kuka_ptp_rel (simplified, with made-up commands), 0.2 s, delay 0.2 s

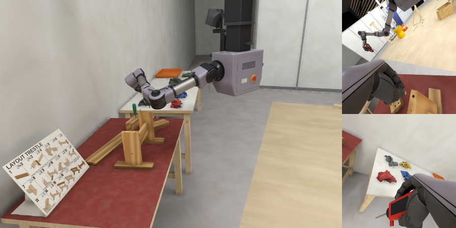R joints 51 19 81 27 -97 -14, 660 -379 332, 0 0 -100, 97 26 0, 31, tips -7 19 121, 22 61 123, 5 70 125, -13 77 122, -32 65 109. L joints 16 69 105 112 -96 -70, 411 430 297, 6 -5 -100, 4 100 -5, 0, tips 15 -40 123, 21 -54 125, 5 -54 125, -12 -43 56, -28 -40 51. Torso joints 488. Base. Camera -1007 1215 801, 78 -53 -34, -58 -81 -6

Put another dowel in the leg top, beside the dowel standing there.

R: GRIP(16.0)
